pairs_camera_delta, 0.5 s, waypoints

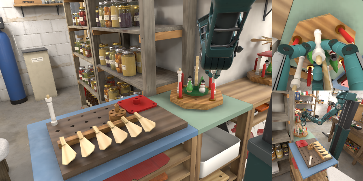R 364 -73 904, 6 94 34, -86 22 -46, 11, tips 0 -13 151, 14 8 151, -12 7 152. Base. Camera 1213, -6 -93 -36

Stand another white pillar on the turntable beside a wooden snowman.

position x=+0 y=+3 z=+1 grip=+2 thumb thumb_x=+0 thumb_y=-1 thumb_z=+0 index index_x=+1 index_y=+0 index_z=+0 middle middle_x=-1 middle_y=+0 middle_z=+0 | base forward=+0 left=+0 turn_left=+0.0
